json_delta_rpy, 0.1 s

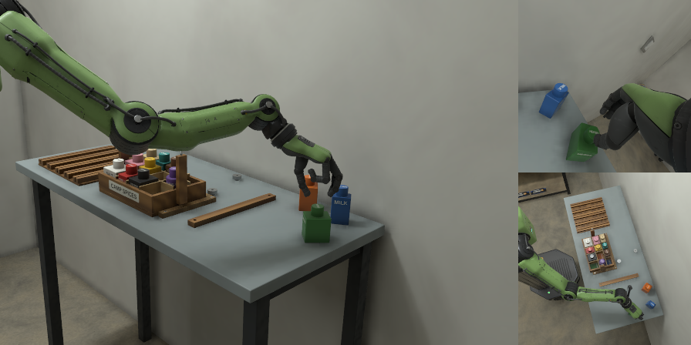R 574 -618 122, 7 -17 -98, 48 -86 18, 40, tips 15 20 124, 24 75 125, 6 74 126, -10 40 66. Base. Camera -416 -1297 557, 72 62 -32, 67 -75 4

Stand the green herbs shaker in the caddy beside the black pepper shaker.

{"arm": {"position": {"x": -0.1, "y": -0.4, "z": -7.9}}}
